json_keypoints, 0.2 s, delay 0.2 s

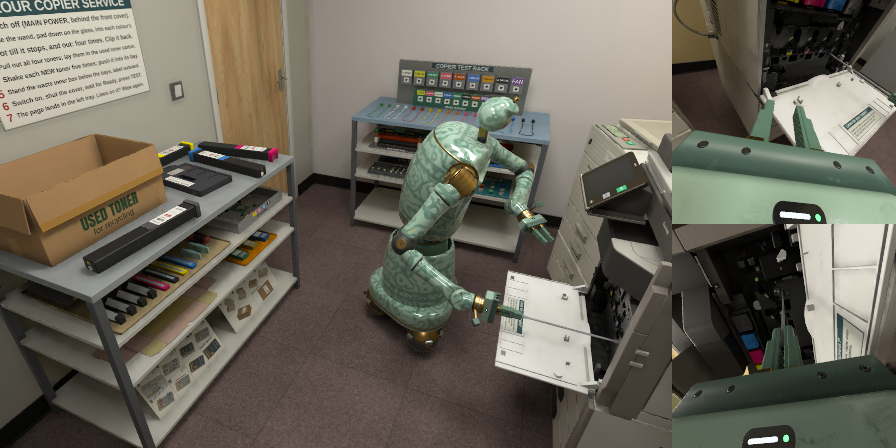R 458 -453 599, 100 0 -2, -2 1 -100, 4. L 529 -9 675, 73 -59 -35, -63 -78 0, 28. Base. Camera 330 -1739 1629, -36 79 -50, 91 41 0
{"right": {"points": [337.9, -453.5, 601.7, 458.2, -453.1, 610.8, 457.6, -452.9, 587.1]}, "left": {"points": [441.9, 62.4, 717.0, 514.1, -27.0, 674.9, 544.2, 10.0, 674.8]}, "base": [0.0, 0.0, 0.000]}

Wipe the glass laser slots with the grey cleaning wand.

{"right": {"points": [380.2, -453.7, 603.1, 500.6, -453.1, 606.3, 499.5, -453.0, 586.4]}, "left": {"points": [442.1, 62.2, 716.8, 514.3, -27.2, 674.7, 544.4, 9.9, 674.6]}, "base": [0.0, 0.1, 0.000]}
